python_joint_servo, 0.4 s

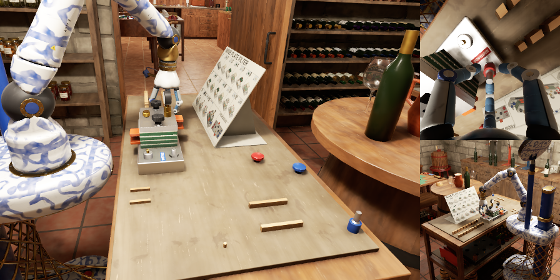R joints -22 22 13 107 -2 52 15, 414 237 94, -5 3 -100, 94 33 -4, 38, tips 0 -27 147, 23 13 146, -24 13 147. Torso joints 483. Base. Camera 324 -760 479, 22 86 -45, 97 -23 4
arm.servo_j([-0.377, 0.389, 0.222, 1.874, -0.039, 0.913, 0.268])
arm.gripper.move(0.038)
arm.move_thumb(0.000, -0.027, 0.147)
arm.move_index(0.023, 0.013, 0.146)
arm.move_middle(-0.024, 0.013, 0.147)
torso.move(0.483)
base.move(0.000, 0.000, 0.000)

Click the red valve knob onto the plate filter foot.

arm.servo_j([-0.332, 0.312, 0.194, 1.812, 0.029, 1.041, 0.334])
arm.move_thumb(0.000, -0.026, 0.146)
arm.move_middle(-0.023, 0.013, 0.147)
